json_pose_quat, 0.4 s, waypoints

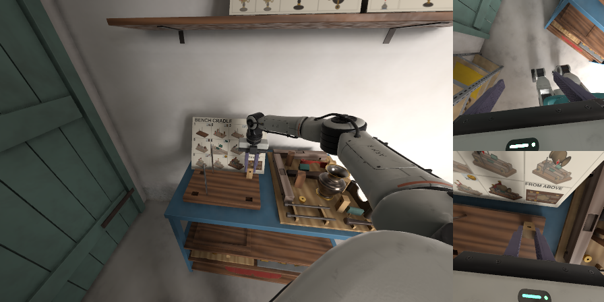R 555 -457 90, 0 1 -100, -64 -77 0, 29. L 299 230 348, 0 0 -100, 0 -100 0, 128. Base. Head -33 35. Camera 144 -48 602, 69 -45 -58, -54 -84 0
{"right": {"position": [0.555, -0.457, 0.090], "rotation": [0.002, -0.940, 0.341, 0.003], "gripper": 0.029}, "left": {"position": [0.299, 0.230, 0.348], "rotation": [0.000, 1.000, 0.001, 0.000], "gripper": 0.128}, "base": [0.000, 0.000, 0.000], "head": [-0.576, 0.615]}

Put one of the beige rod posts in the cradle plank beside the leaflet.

{"right": {"position": [0.555, -0.457, 0.077], "gripper": 0.000}, "left": {"position": [0.300, 0.230, 0.348]}}
